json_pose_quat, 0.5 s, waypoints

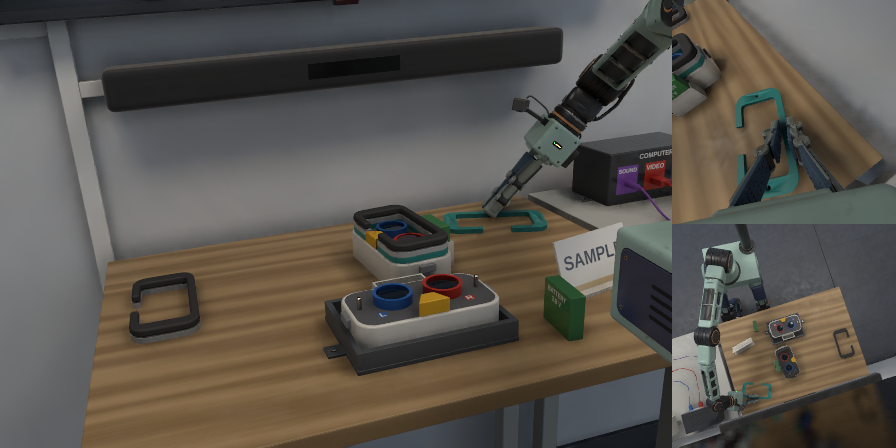R 733 -16 24, 17 62 -77, 96 -28 -1, 11. Camera -322 452 409, 93 -15 -34, -18 -98 -7
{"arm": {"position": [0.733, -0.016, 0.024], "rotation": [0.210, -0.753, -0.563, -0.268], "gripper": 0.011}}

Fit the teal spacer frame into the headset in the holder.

{"arm": {"position": [0.702, 0.008, 0.084], "rotation": [0.209, -0.750, -0.567, -0.269], "gripper": 0.001}}
